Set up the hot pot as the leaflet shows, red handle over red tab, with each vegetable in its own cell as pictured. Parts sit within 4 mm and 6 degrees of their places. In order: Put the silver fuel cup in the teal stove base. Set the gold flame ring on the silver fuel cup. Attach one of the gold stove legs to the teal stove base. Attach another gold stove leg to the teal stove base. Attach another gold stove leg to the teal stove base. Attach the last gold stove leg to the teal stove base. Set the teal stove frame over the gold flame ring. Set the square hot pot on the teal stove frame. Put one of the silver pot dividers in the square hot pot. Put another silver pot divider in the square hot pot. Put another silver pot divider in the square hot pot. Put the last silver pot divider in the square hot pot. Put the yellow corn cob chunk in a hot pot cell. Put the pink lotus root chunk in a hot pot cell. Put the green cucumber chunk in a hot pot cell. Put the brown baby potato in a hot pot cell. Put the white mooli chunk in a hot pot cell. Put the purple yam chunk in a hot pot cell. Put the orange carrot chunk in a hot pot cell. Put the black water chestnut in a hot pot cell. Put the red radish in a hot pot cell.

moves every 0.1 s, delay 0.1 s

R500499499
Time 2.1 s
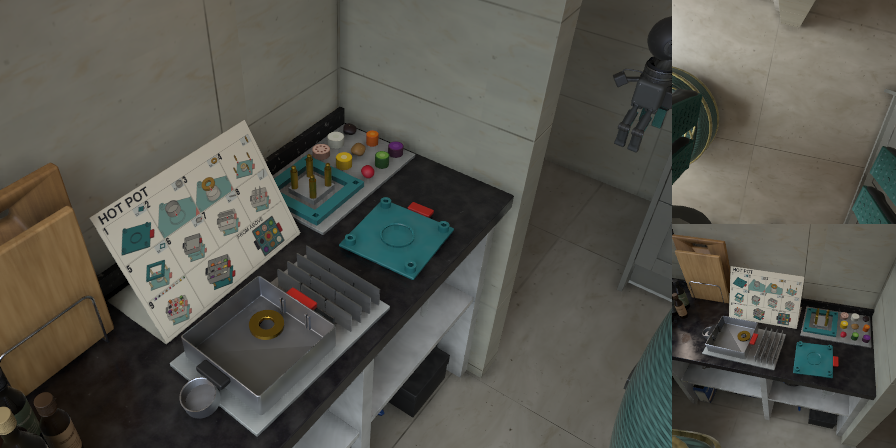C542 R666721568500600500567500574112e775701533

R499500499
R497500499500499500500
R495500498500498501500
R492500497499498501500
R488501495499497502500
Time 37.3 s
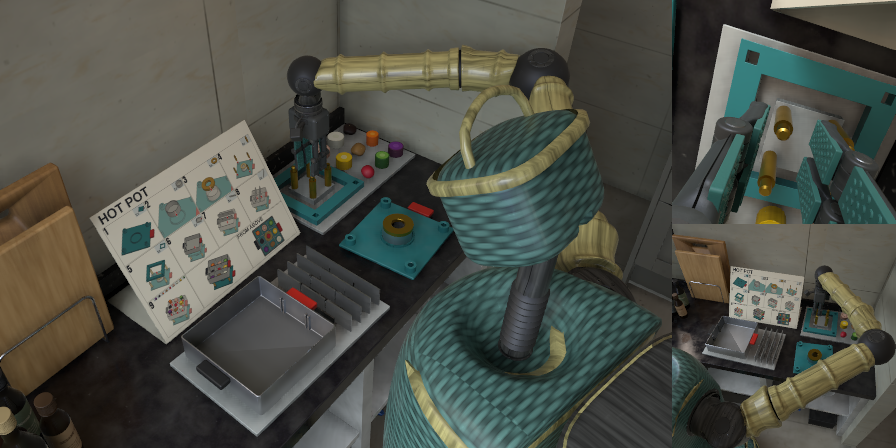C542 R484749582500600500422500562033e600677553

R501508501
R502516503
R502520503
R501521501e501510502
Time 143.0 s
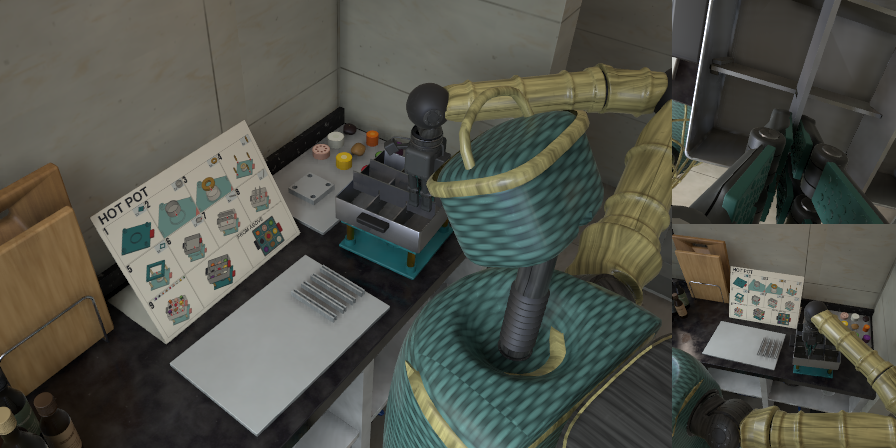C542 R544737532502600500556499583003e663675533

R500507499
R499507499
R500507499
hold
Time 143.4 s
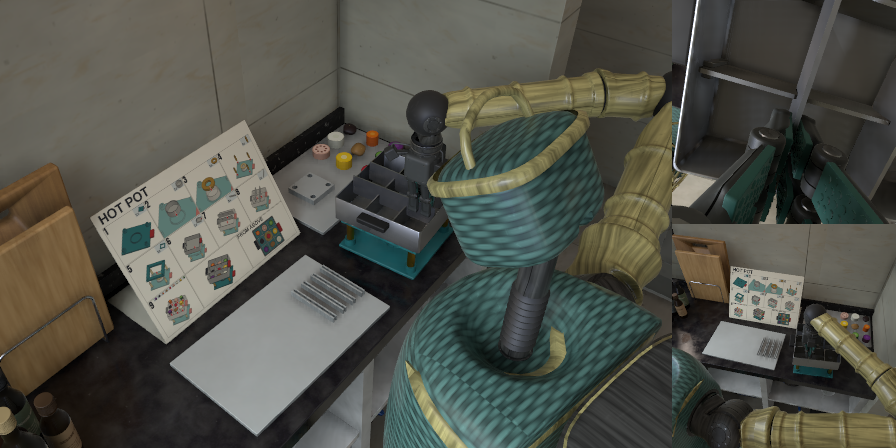C542 R544741532501600500556499583003e663677534

hold
hold
R499499499
hold
R499499499
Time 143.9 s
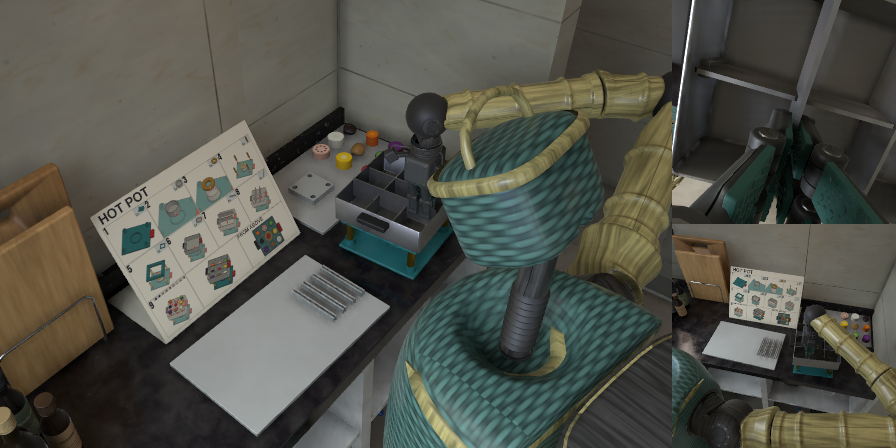C542 R544742532502600500556499583003e663677534

hold
hold
R499504499
R499508499
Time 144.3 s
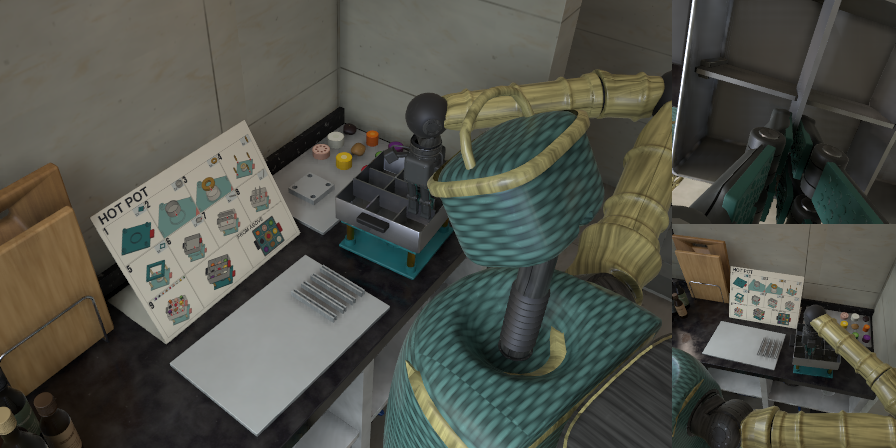C542 R544742532502600500556499583003e663677534

R499509499
R499507498
R499504498
hold
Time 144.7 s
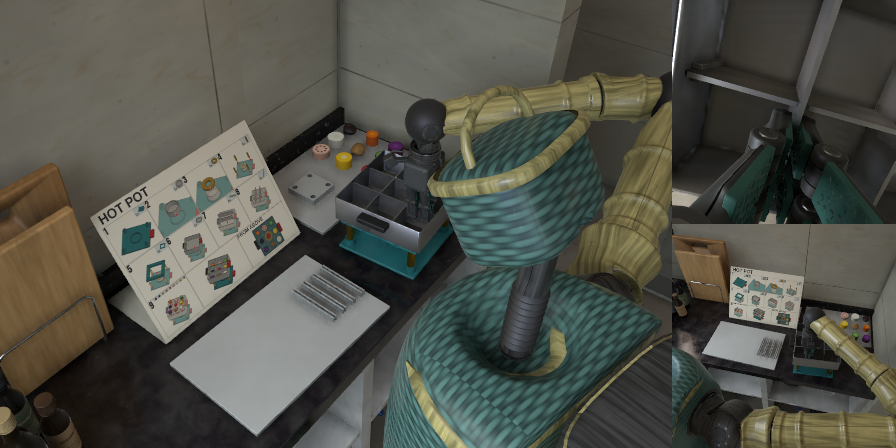C542 R544746532502600500556499583003e663678534

hold
R500500499500500500510
R500500499500500500509
hold
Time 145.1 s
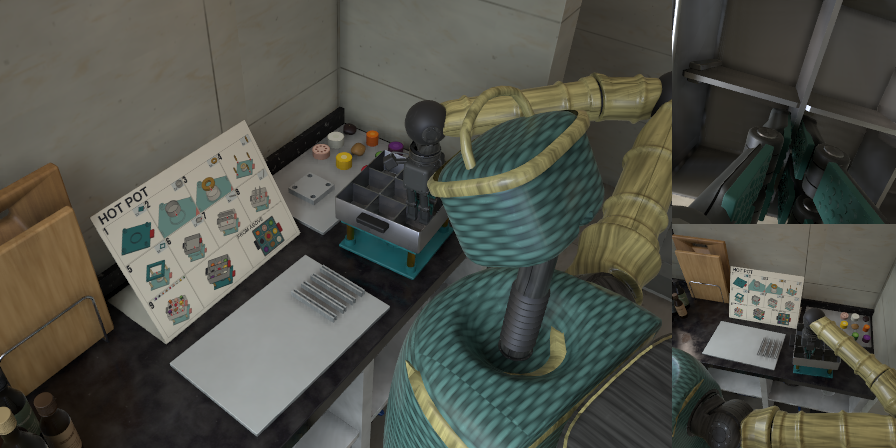C542 R544746532502600500556499583015e663678535

hold
hold
hold
R500489500
R499479501500501500503
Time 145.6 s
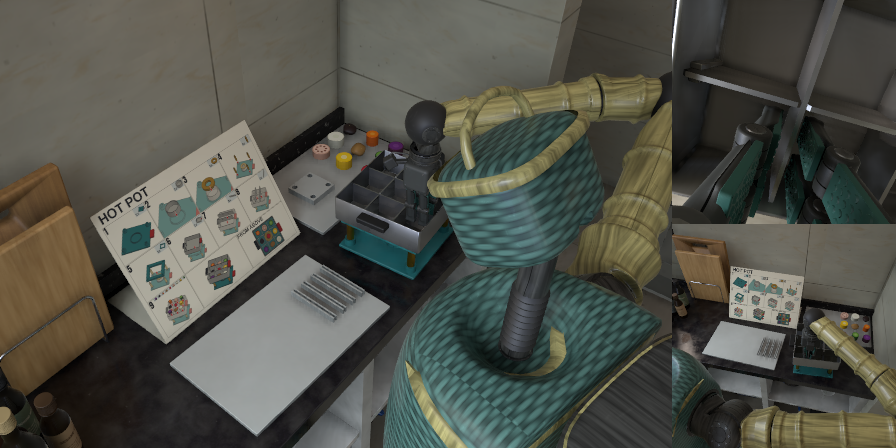C542 R544744532501600500556499583015e663678534

R495473508500505500500
R490473517500509500503
R486482526500514500500e488488504
R485492532500517500504e484493507
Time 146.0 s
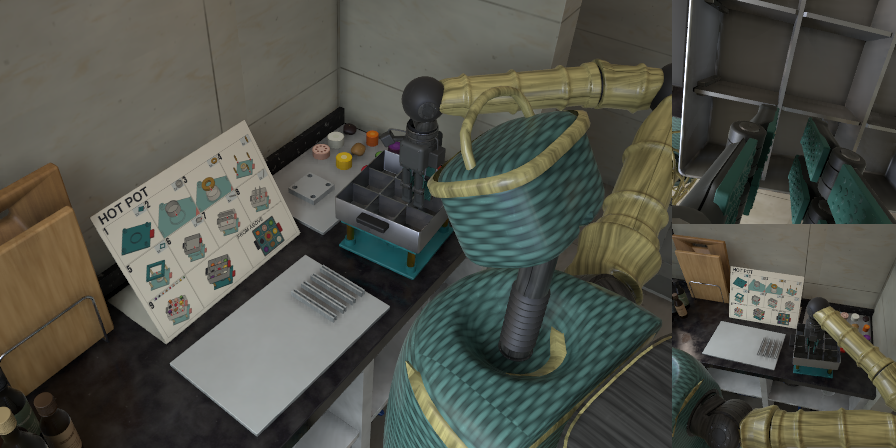C542 R540734539501600500567499574021e660673535

R484498534500519500500
R484500533500519500503
R484500533501518500500
R484500533501519501504
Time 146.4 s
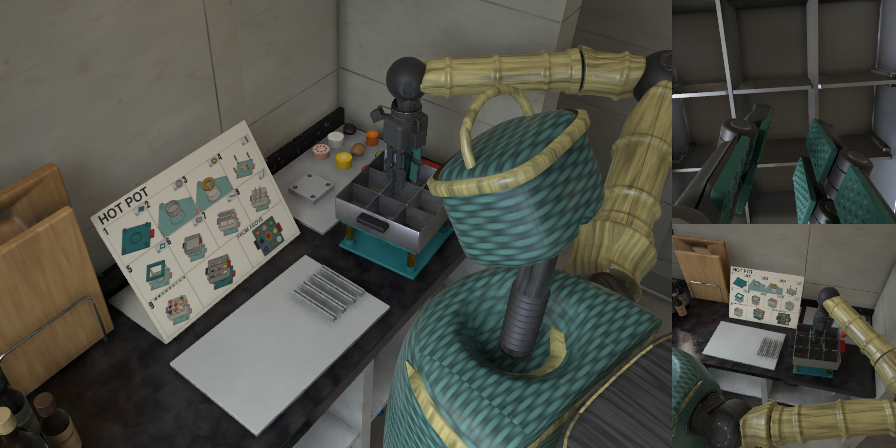C542 R534733553501600499583499555028e654669537

R484500534501519501500e483494506
R484500534501518500503e480495507
R484500534501518500500e479492506
R484500533501519500504e478492506
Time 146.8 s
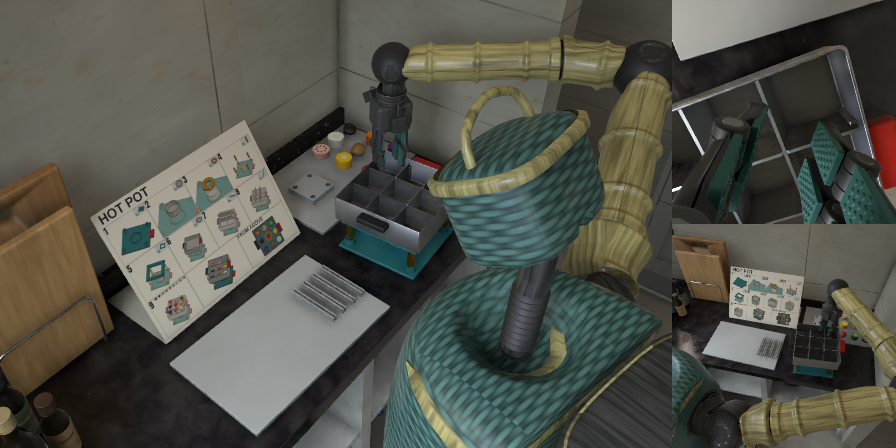C542 R527734568501600499595500530035e645666540

R484499533501519500500e478494506
R484500533501519500500e477495506
R484501534502519500500e476495506
R484502534502518501506e475496506
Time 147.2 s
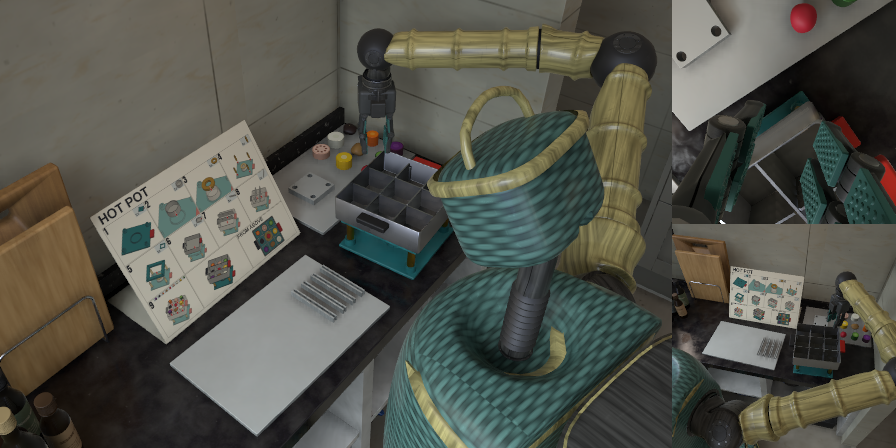C542 R521734583501600499600499501039e634663543

R484504533501518501500e474497506
R484506533501519500504e473498506
R484510534501519500500e471501507
R484513534501518500505e471504507
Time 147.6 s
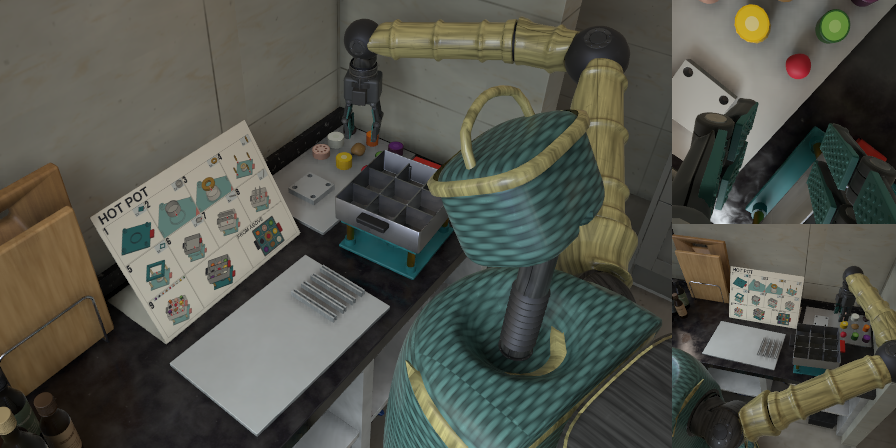C542 R514736598501600499596499473050e622661546

R484519534501518500500e470508508
R484525532502518500500e470511508
R486534529502516500500e472515508
R489540523501513500500e476518508
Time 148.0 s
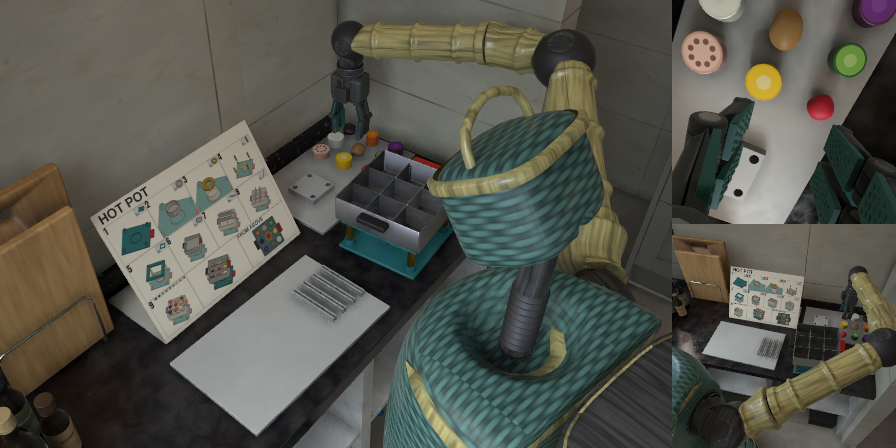C542 R507745613501600500585499448055e608665549

R493539515501509501500e484517507
R497533508501504501503e492514505
R499524502e496510503
R499515500501501500500e498506502
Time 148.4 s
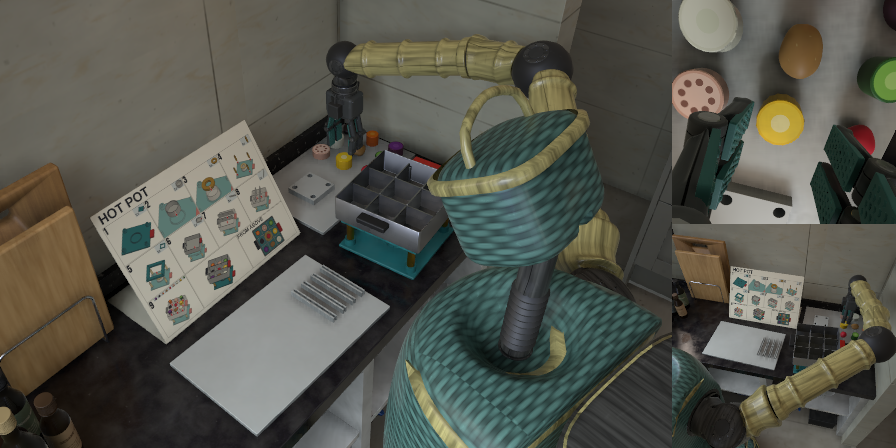C542 R504761619501600500579499438058e600672552

R499507499
R500502500
R501500500
hold
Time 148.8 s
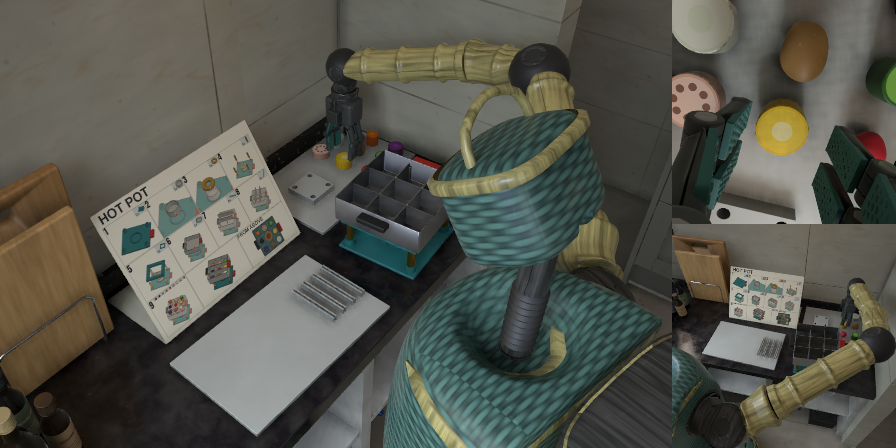C542 R504764619501600500578500438058e599674553

R500499499
hold
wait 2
R499507501
R499515501500500501500
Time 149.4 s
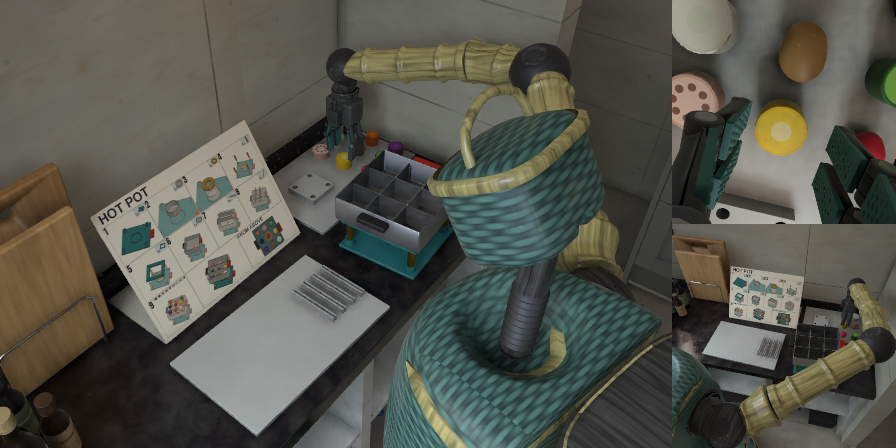C542 R504764619501600500578500438058e600674553

R499516501
R499512500
R499505499
hold
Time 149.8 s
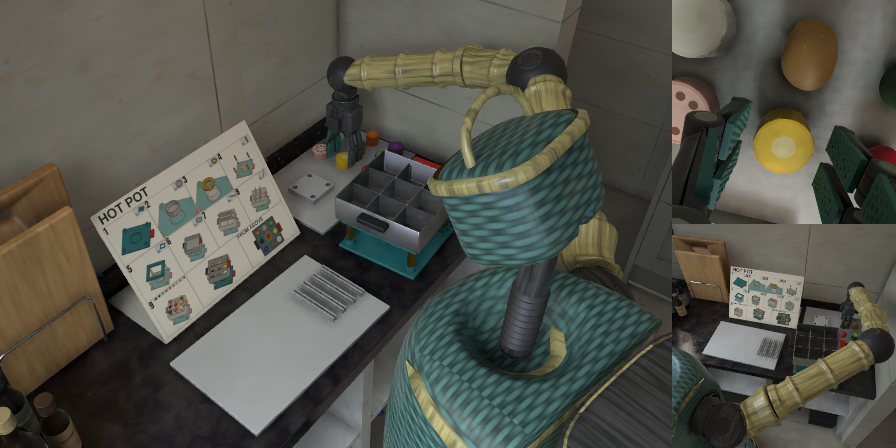C542 R504770620500600500578500438058e598676553

hold
R500499500500500500460
R500500500500499500460
R499500499500499500460
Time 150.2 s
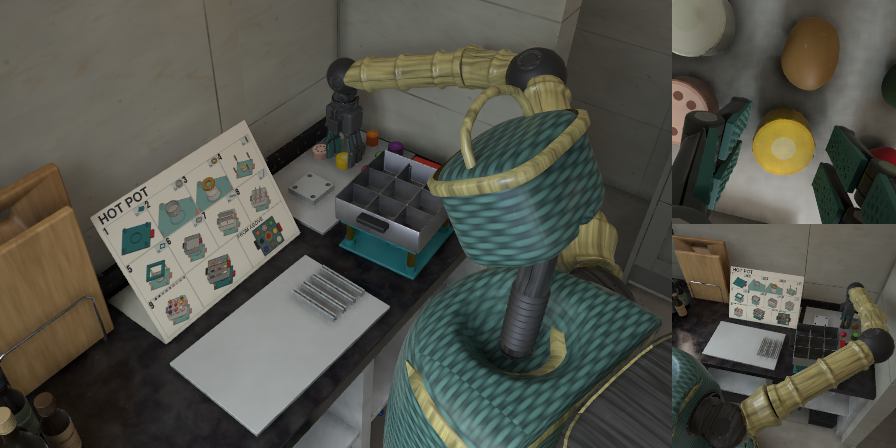C542 R504771620500600500578500438058e598676553

R500499499500500500460
R500500499500500500490
R500500500500500500490
R499499500500500500490
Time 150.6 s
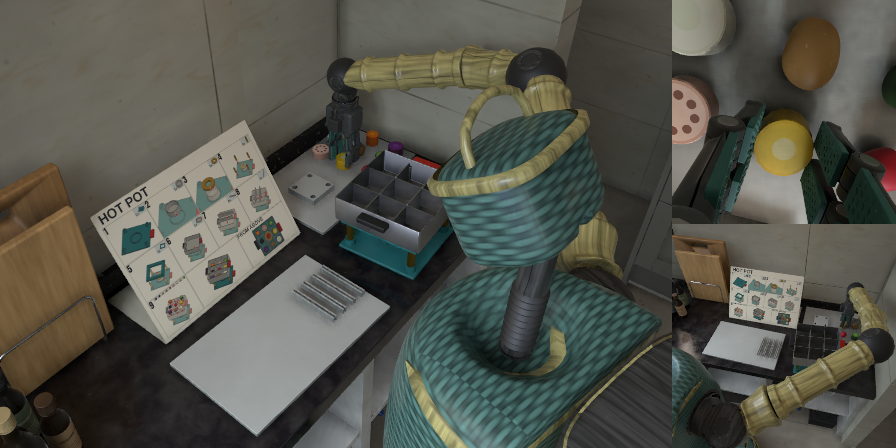C542 R504771619500600500579500438039e598676553

hold
R500500499
hold
hold
